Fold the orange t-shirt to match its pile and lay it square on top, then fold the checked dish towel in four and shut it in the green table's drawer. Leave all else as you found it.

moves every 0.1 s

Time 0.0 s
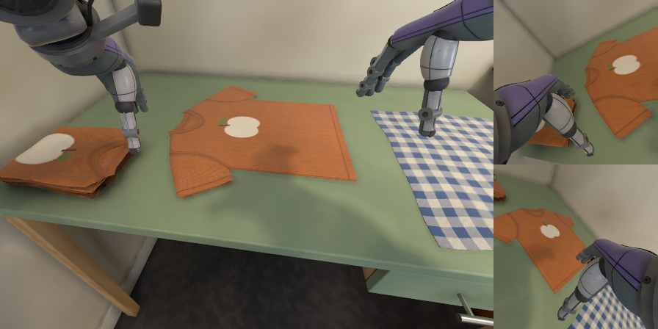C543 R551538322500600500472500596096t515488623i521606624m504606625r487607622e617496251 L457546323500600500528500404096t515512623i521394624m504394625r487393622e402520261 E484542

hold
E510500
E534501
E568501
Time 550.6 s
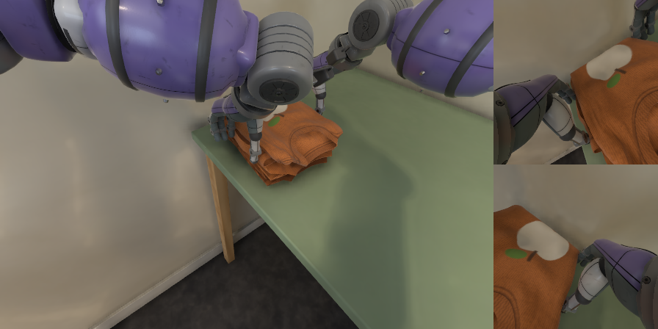C546 R534572369501600501446500584084t515497624i521596626m504596625r487597622e585525284 L496572333500600500558500419073t515497624i521409626m504409626r488409622e439508299 E506546

R497500498
hold
L500500500
hold
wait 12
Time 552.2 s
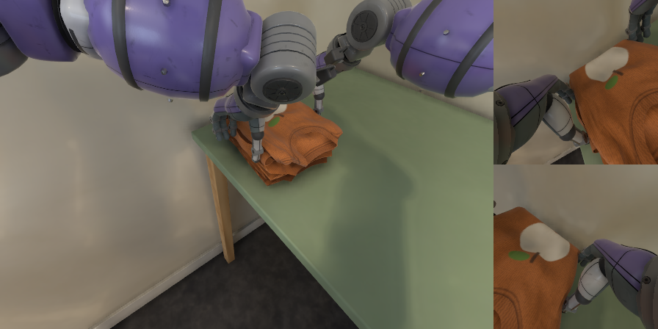C546 R533572368500600500446500584084t515497624i521596626m504596625r487597622e585525284 L497572333500600500558500419073t515497624i521409626m504409626r488409622e440508299 E506546

R503500503500501501500e500497499 L497500498
R507500505 L493500495
R510499507499500500500 L490499493500499499500
R511498508499500500500 L489497492500500499500
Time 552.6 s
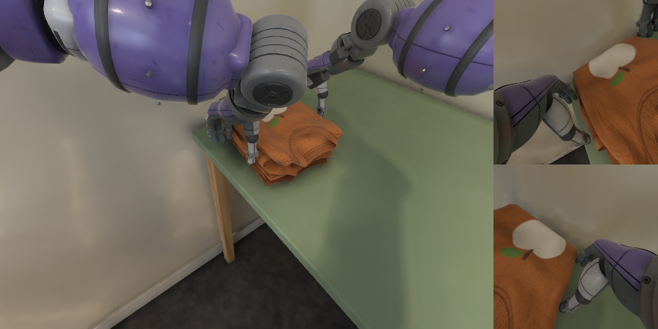C546 R536572370500600500446500584084t515497624i521596626m504596625r487597622e584525285 L494572331501600501559500419073t515497624i521409626m504409626r488409622e437508299 E506546

R510491507 L492490491500502500500
R510484506 L496484490499505501500
R508479504 L499480490499506500500
R506480503t500501500r501500500 L500479492500506500500
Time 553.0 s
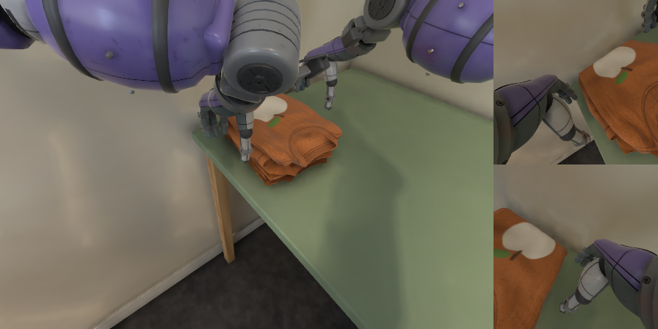C546 R539566372499600500446500584084t515497624i521596626m504596625r487597622e583523285 L493566327501600500553500415073t515497624i521409626m504409626r488409622e433505297 E506546

R503483501 L502483494500505500500
R502486500t500502500i500499500m500498500r500498500 L503486496500504500500t500499500i500501500m500501500r500501500
R502489499t500505500i500498500 L503489497500503500500t500496500e499490496
R502489500t500502500i500499500 L502489498500503500500t500498500m500502500e501490496
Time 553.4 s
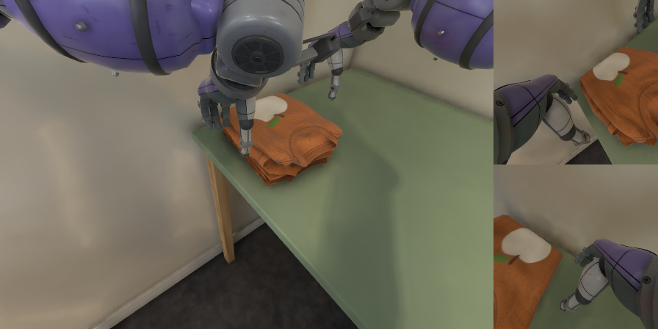C546 R540560372500600500446500584078t516501625i521594626m504595625r487595622e583521285 L494560326501600500548500412070t515495624i521410626m504410626r488409622e431502295 E506546

R501489499t500503500i500499500m500499500r500498500 L502489498500503500500t500496500i500501500r500502500e499493497
R501490499t500510501i500494501m500496500r500495500 L502490498500503500500t500490500i499505500m500503499r500504500
R501491499t499502500i500496500m500495500r500496500 L502491498t500498500i500503500
R502492499t499502500m500495500r500496500 L503492498500502500500t500495500i500503500m500503500r500504500
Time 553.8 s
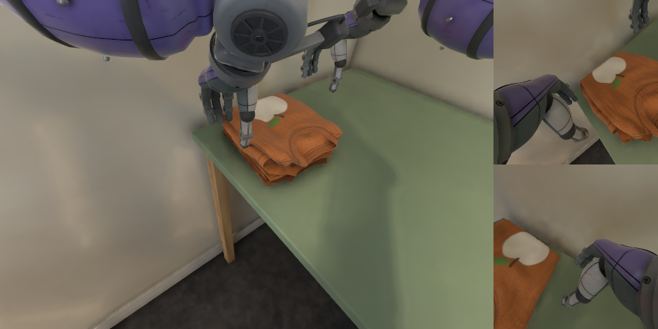C546 R541556372500600500446500584069t515506625i521590626m504590625r487591622e583519285 L495556325500600500545500411062t515490624i521413626m504413625r488413622e431499294 E506546

R501492499t500500499i500499499m500495500r500496500 L503493498t500501500i500501500r500501500
R502493499i500497500m500495500r500495500 L503493499500502500500t500498500m500501500r500505500
R501494499t500503500i500496500m500495500r500495500 L503494500t501490499i500505500m500503500
R501496499t500505500i500495500m500495500r500495500 L503496500500501500500t500496500i500504500m500505500
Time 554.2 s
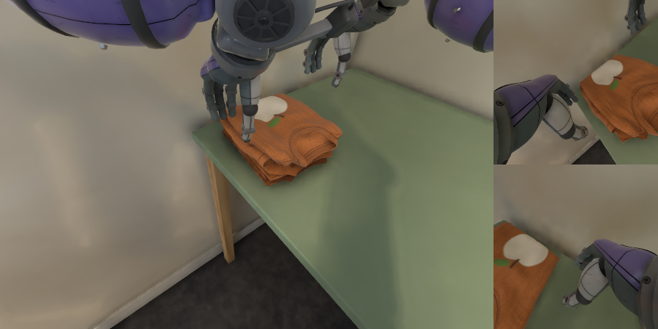C546 R541554372500600500446500584064t515507624i521587626m504585625r487586622e583518285 L496554325500600500543500410056t515486624i521415626m504415625r488417622e432498294 E506546

R501497499i500496500m500495500r500495500 L502497501500501500500i500504500m500505500r500503500
R501498499t500504500i500495500m500495500r500495500 L502498501t499501500i500504500m500505500r500504500
R501499499t500504500i500495500m500496500r500495500 L502499501i500501500m500501500
Rt500504500i500495500m500497500r500497500 Lt500492499i500504499m500502499
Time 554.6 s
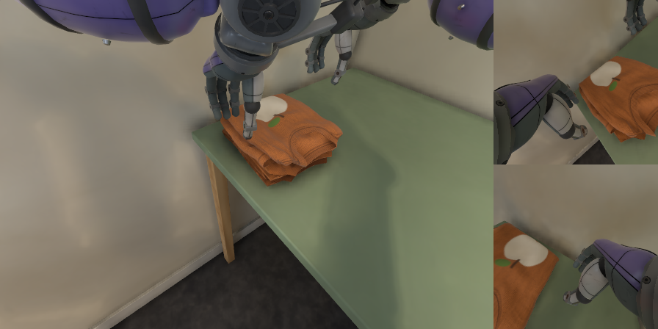C546 R542553371500600500446500584051t515513624i521580626m504578625r487579622e583517284 L497553325500600500542500409048t515484624i521420626m504421625r488422622e432498294 E506546

R501500499t500501500i500499500m500499500 Lt501500500i500502500m500502500
Rt500508499i500495499m500497499 L500500501t501496500i500504500
R500500500t500501500i500498500m500499500 Lt500504500i500501500
Rt500505500i500497500m500499500
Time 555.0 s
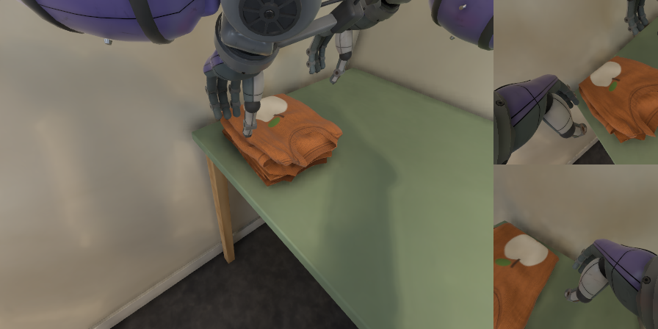C546 R542553371500600500446500584043t515518624i521577625m504576625r487578622e584517284 L497553325500600500542500409044t515482624i521424625m504423625r488422622e432498294 E506546

Rt500498500i500501500m500501500 Li500499500
Ri500501500m500501500 B499500496
B497499488
B496498478
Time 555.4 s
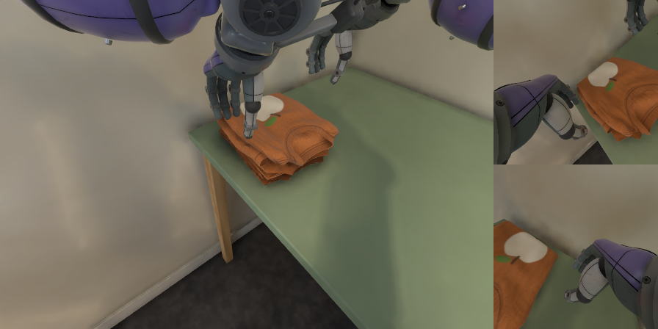C546 R542553371500600500446500584045t515517624i521577625m504577625r487578622e583517285 L497553325501600500542500409046t515484624i521423625m504423625r488422622e432498293 E506546

B494497469
B493496461
B491496452
B489496446
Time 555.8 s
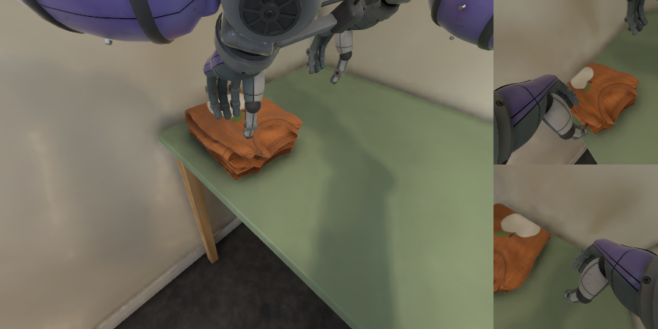C546 R542553371500600500446500584046t515516624i521577625m504577625r487578622e583517284 L497553325500600500542500409046t515484624i521423625m504423625r488422622e432498294 E506546

B487495439
B486494432
B486494427
B485494422
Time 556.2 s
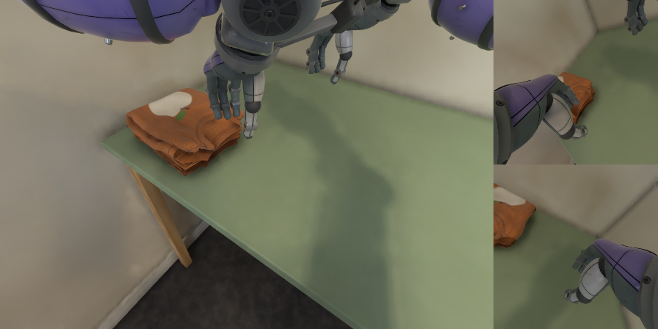C546 R542553371499600500446500584046t515516624i521577625m504577625r487578622e581517287 L497553325500600500542500409046t515484624i521423625m504423625r488422622e429498293 E506546

B484493419
B483493415
B483493414
B483493414
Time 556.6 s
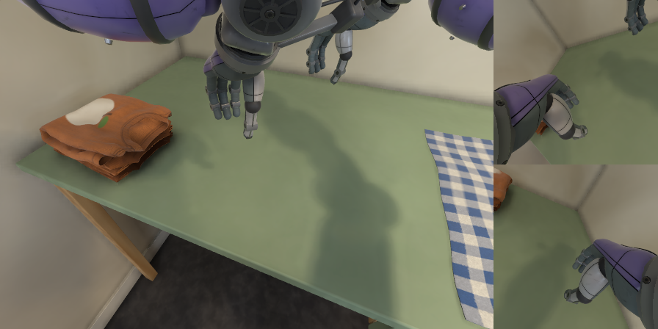C546 R542553371499600500446500584046t515516624i521577625m504577625r487578622e580517288 L497553325500600500542500409046t515484624i521423625m504423625r488422622e429498293 E506546

B483493415
B483493413
B484493418
B484494421
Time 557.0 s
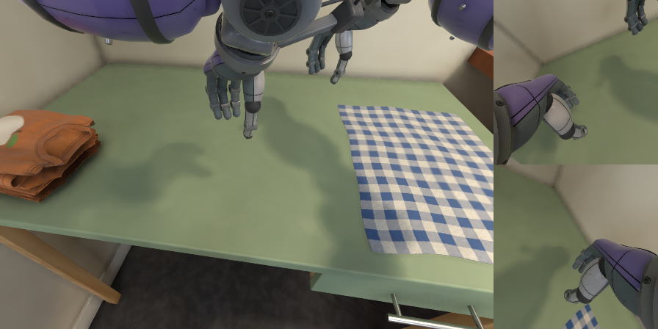C546 R542553371499600500446500584046t515516624i521577625m504577625r487578622e580517288 L497553325500600500542500409046t515484624i521423625m504423625r488422622e429498293 E506546

L499500500 B485494423
B486494428
B487494435
B488495440
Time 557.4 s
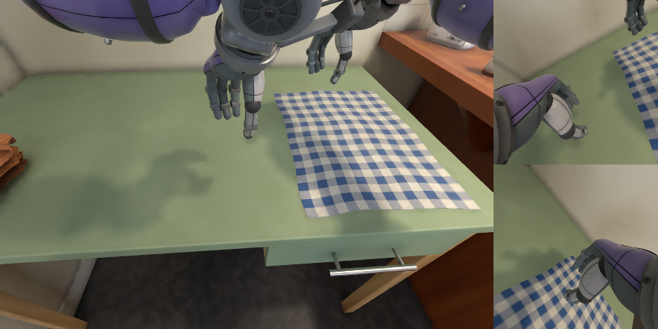C546 R542553371499600500446500584046t515516624i521577625m504577625r487578622e581517287 L497553325500600500542500409046t515484624i521423625m504423625r488422622e430498293 E506546

B490496449
B492496456
B493497464
B495498473
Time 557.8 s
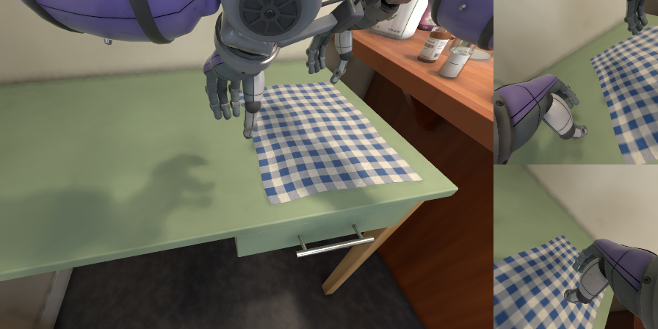C546 R542553371499600500446500584046t515516624i521577625m504577625r487578622e582517285 L497553325500600500542500409046t515484624i521423625m504423625r488422622e431498293 E506546

B497498483
B498499491
hold
hold
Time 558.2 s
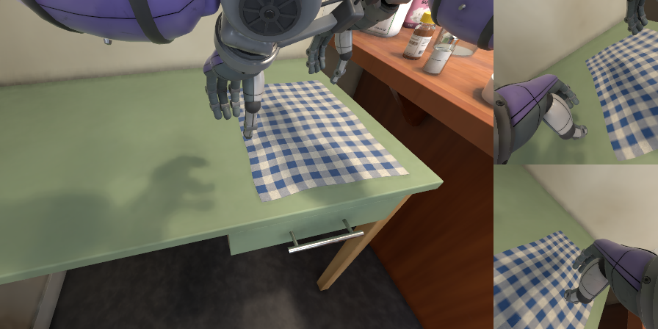C546 R542553371499600500446500584046t515516624i521577625m504577625r487578622e583517284 L497553325500600500542500409046t515484624i521423625m504423625r488422622e432498294 E506546

hold
hold
hold
hold
R505501501500501500500 L500501506500502500500
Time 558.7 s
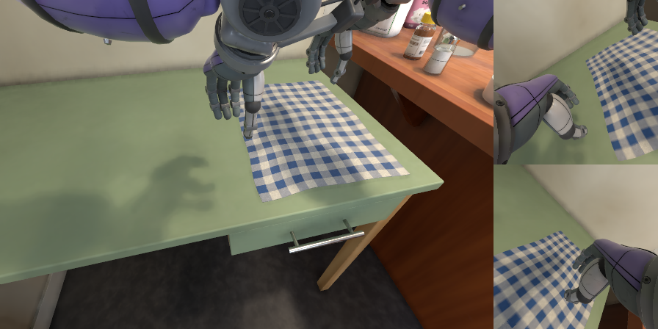C546 R542553371500600500446500584046t515516624i521577625m504577625r487578622e583517284 L497553325500600500542500409046t515484624i521423625m504423625r488422622e432498294 E506546

R510503503500503500500t500501500 L501501513500504500500i500501500
R517505506500505500500 L502503520500505500500t500499500i501500500
R521507507501506500500r500499500 L502505525501507501500t500500501i500501500r500501500
R523509508501507500500i500499500m500499500 L502508530501508501500t500499501m500501500
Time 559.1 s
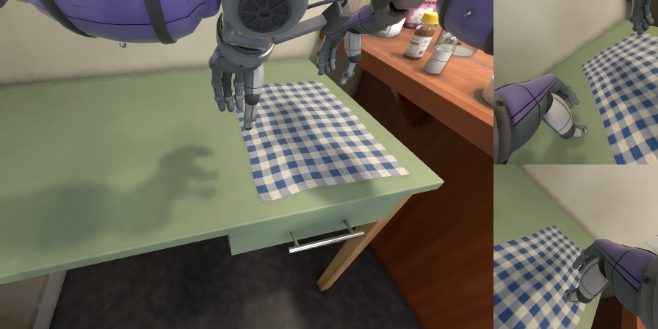C546 R549555373499600500453499588045t515517624i521577625m504577625r487578622e585518284 L497554334500600501534501406046t515484624i521424625m504423625r488422622e432500295 E506546

R524511508501508500500i501500500m500501500 L503510531501508500500m499500500
R524513508501508500500t500505500i500498500m500499500 L503513531501508500500t500499500m500501500e501510504
R521514507501507500500t500501500i500499500r500499500 L503514529501507500500t500498500e501508503
R519515506500506500500t500503500i500498500 L502514527501506500500t500499500
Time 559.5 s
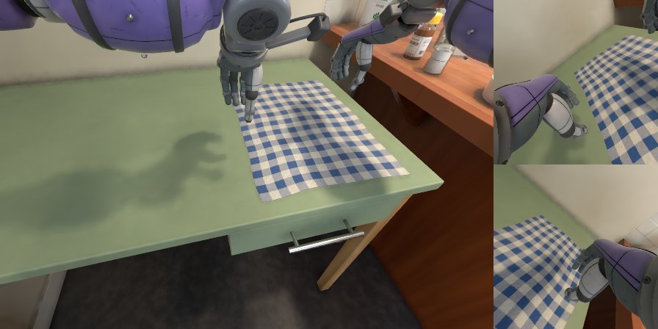C546 R558560377499600501462498593041t515519624i521576625m504576625r488577622e587521283 L498559347499600501524501403043t515482625i521424625m504424625r488423622e433504297 E506546

R518516505500506500500t500498500i499500500 L502516525500506500500
R515518505500506500500i500501500 L502517523500505500500
R513519504500506500500i500501500m500499500 L502519522501504500500r500501500
R511521504500505500500i501500500 L501522521501503500500
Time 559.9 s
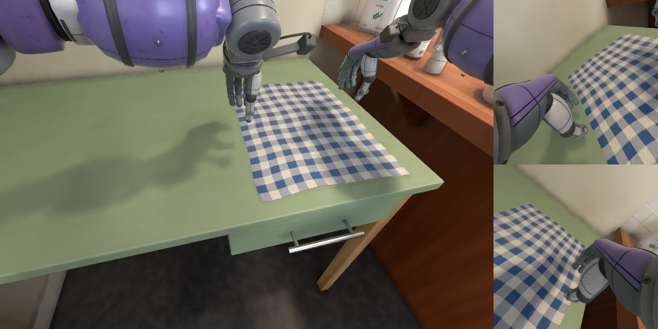C546 R564568379499600501470499595043t515518624i521576625m504576625r488576622e587525283 L499567356499600501517502402043t515482625i521424625m504424625r488423622e435510299 E506546

R510523503500504500500i500499500 L501525519500503499500
R509523503501504500500e502507500 L501525516500503499500
R507522503500503500500 L501524513
R505518502500502500500 L500520509501501500500e504508502
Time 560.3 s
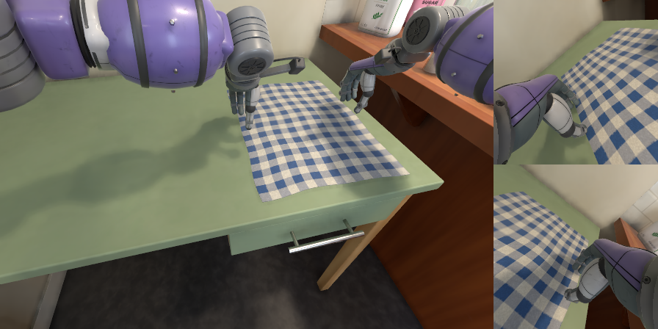C546 R568577380499600501475499597042t515518624i521575625m504575625r488576622e588528283 L500577363500600501514501401043t515482625i521424625m504424625r488424622e437517301 E506546

R502514501500502500500 L500515506
R501507500 L500507503
L500503501
hold
hold
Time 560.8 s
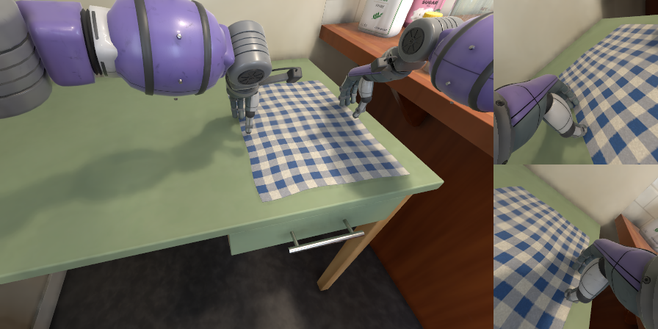C546 R568580380499600501476498597042t515518624i521575625m504575625r488576622e588530283 L499580364500600502514502401043t515482625i521424625m504424625r488424622e438518301 E506546

R500500500
R500503500 L500503500
R500507500 L500506500
R500509500 L500509500
R500508500 L500508500
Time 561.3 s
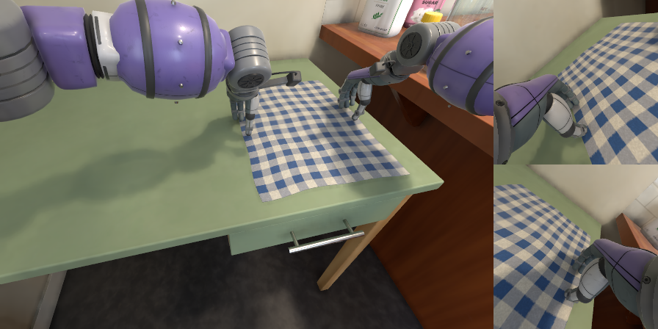C546 R568582380499600502476498597042t515518624i521575625m504575625r488576622e588531283 L499582364500600502514502401043t515482625i521424625m504424625r488424622e438519301 E506546

R500506500 L500507500
R500504500 L500504500
R500504500 L500504500
hold
hold
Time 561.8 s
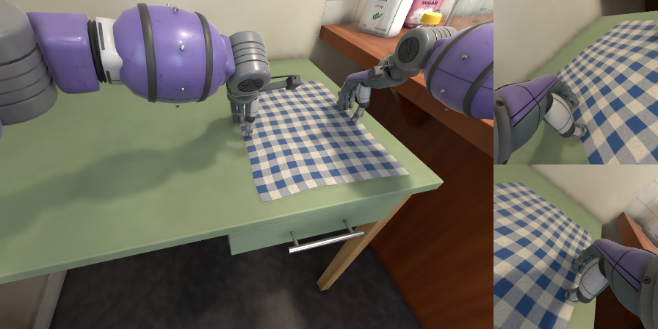C546 R568583380499600502476498597042t515518624i521575625m504575625r488576622e587532283 L500583364500600502514501401043t515482624i521424625m504424625r488424622e438520301 E506546

Rt500500501 L500503500t500500499
R500504500
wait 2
Rt501502500i500498500m500498500r500498500 Lt500498501i500502500m500502500r499502500
Rt501505499m500499500r500494500 Lt501496500i500503500m500501500r499506500
Rt500502500m500499500r500498500 L500503500t501487498i500508499m500504499
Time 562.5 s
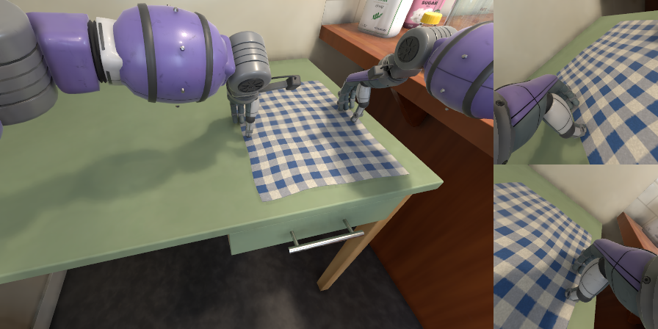C546 R568583380499600501476499597039t515520624i521574625m504574625r488573622e587532283 L500583364500600502514502401039t515480624i521427625m504425625r487428622e438520302 E506546

Lt502478495i500512497m500506498r500504500
Rt500502500i500498500m500498500r500500499 Lt502480496i500511498m500507499r500503500
Rt501508499i500496500r500495500 L500502501t501489498m500505500r500504500
Rt502517496i500492498m500496499 L500502501t499500501i500502500m500503500r500505500
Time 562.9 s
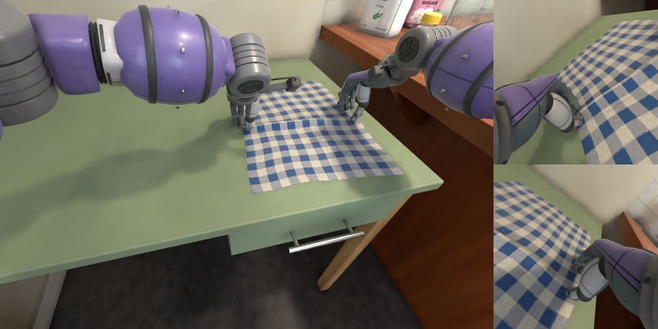C546 R568583380499600501476499597033t515523624i521570625m504572625r488570622e587532283 L500584364500600502514502401009t517460620i521439623m504432624r487432622e438521301 E506546

Rt502521495i500489498m500495499r500496500 L500503501t499505502i500500501m500503501r500506500
R500503501t501512498i500494499r500497500 L500503500t499506502i500499501m500502501
Rt500501500i500499500r500497500 Lt499506502i500497501r500503500
R500503500t499495502i500501501m500498501r500496500 Lt499505502i500497501r500502500
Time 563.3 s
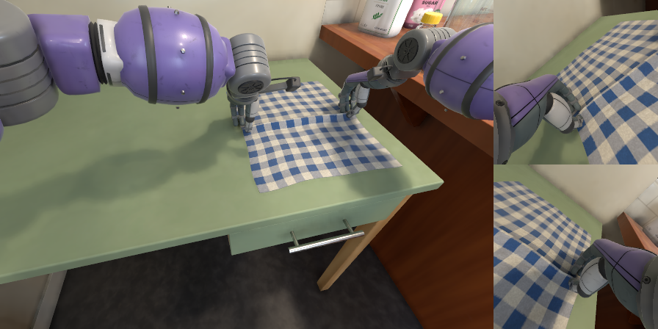C546 R568584380499600502476498597012t516538621i521563624m504568624r488567622e587532283 L500584364500600502514502401013t516465622i521439624m504435624r487438622e438521301 E506546

Rt499494502i500502501r500496500 Lt500505502
Rt499495502 Lt500505502i500498501r500501500
R501504500t499496502r500498500 Lr500501500
hold
Rt499495501i500502500r500501500 Lt500507502i500497501m500499501r500498500
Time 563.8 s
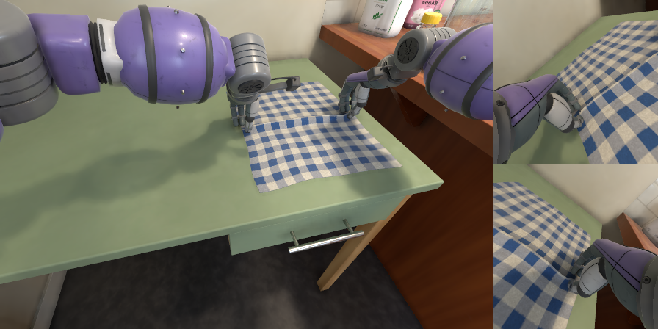C546 R568584380499600502476498597016t516534623i521564625m504567625r488562622e587532283 L500584364500600502514502401014t515465623i521437625m504434625r487439622e438521302 E506546

Rt499492502i500504501m500502501r500505500 L500503500t500509502i500495501m500497501r500493500
Rt499490502i500505501m500503501r500508500 Lt500511502i500493501m500496501r500491500
Rt499490502 Lt500511501i500494500m500496500r500493500
Rt499489501m500503500 Lt500511501i500494500m500496500
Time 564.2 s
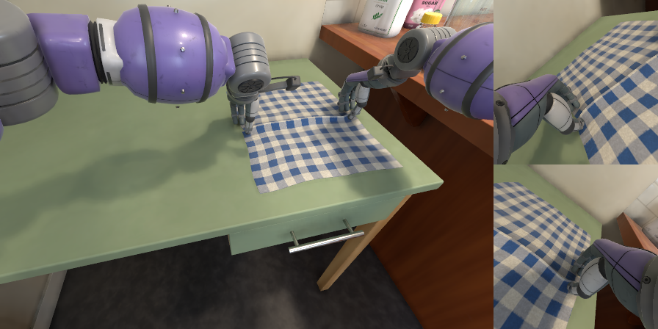C546 R568583380499600502476498597024t515530624i521569625m504569625r488570622e587532283 L500583364500600502514502401025t515471624i521431625m504431625r487430622e438521302 E506546

Rt499489501m500503500 Lt500510501m500497500
R501504500t499489501 Lt500509501i500499500
Rt500495501i500499500r500498500 Lt500504501i500502500m500501500r500501500
Rt500504500i500497499m500499500r500494500 Lt500498500i500502500m500501500r500504500
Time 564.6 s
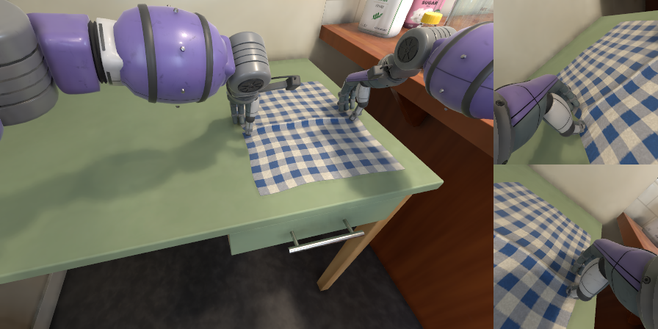C546 R568583380499600502476498597031t515524624i521569625m504571625r488569622e587532283 L500583364500600502514502401030t515475624i521430625m504430625r487430622e438520301 E506546

Rt501512498i500493498m500496499 L500503499t501489498i500505499m500503499
Rt502518496i500491498m500495499 Lt502480495i500509498m500505499
Rt502518495i500491498m500495499 Lt502480494i500510497m500506498r500502500
Rt501512496m500495499r500498500 Lt501487496i500509498m500505499r500502500
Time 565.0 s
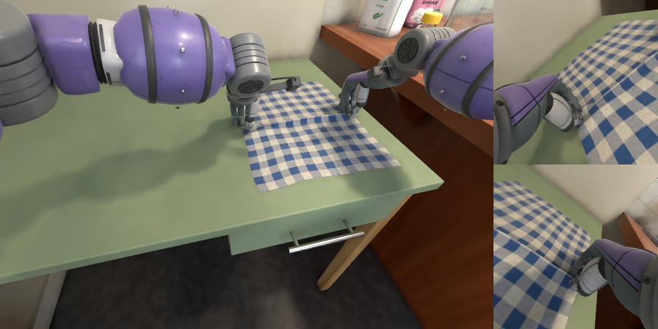C546 R568584380499600502476498597004t517543620i521559623m504565624r488564622e587532283 L500584364500600502514502401003t517456619i521439623m504436623r487434622e438521301 E506546

R501503499t500503499m500497500r500497500 L500502500t500496499i500505499m500503500r500503500
Rt499496502i500501501r500497500 L500502500t499503502i500500501r500503500
Rt499493503i500502501m500500501 Lt499506503i500498501m500500501r500504500
R501504500t499493503r500498500 L500503500t499507503i500497501
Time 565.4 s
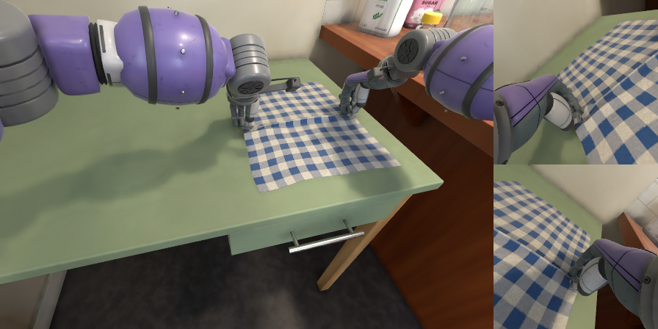C546 R568584380499600502476498597005t516541621i521559623m504564624r488561622e587532283 L500584364500600502514502401003t516457620i521441623m504438623r487438622e438521301 E506546

Rt499493502i500503501r500498500 Lt499507503i500497502r500503500
Rt499493502 Lt499508503i500496502m500499502
Ri500502501m500501501
Rt499493502i500503501r500501500 Lt500508502r500499500
R501504500t499491503m500500502r500504500 Lt500509503r500497500
